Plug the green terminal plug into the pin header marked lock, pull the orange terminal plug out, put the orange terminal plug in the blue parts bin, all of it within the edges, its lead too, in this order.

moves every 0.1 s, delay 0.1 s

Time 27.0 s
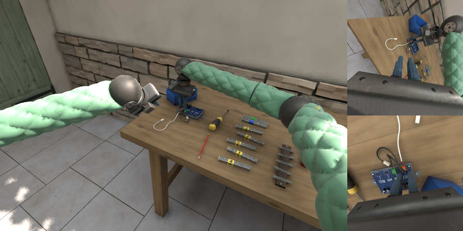C535 R513635464500600500413500550015e604584376 L484596406526564572579443522013e359576308

R497504494
R496502492
R496500492
R497499495
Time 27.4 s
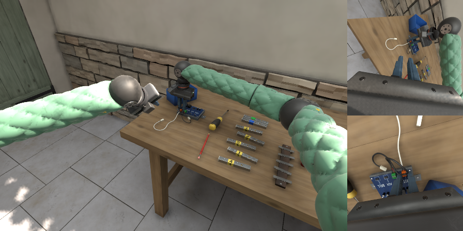C535 R511638462500600500413500550015e604586375 L484596406526564572579443522013e359576308

hold
R499498499500500500485
hold
hold
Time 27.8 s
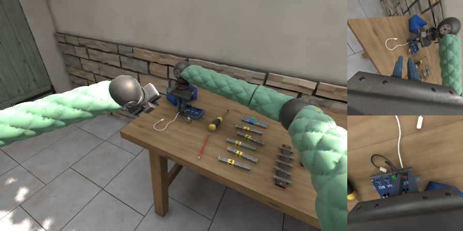C535 R511638461500600500413500550015e605586375 L484596406526564572579443522013e359576308

hold
hold
hold
R500494499
R500490499
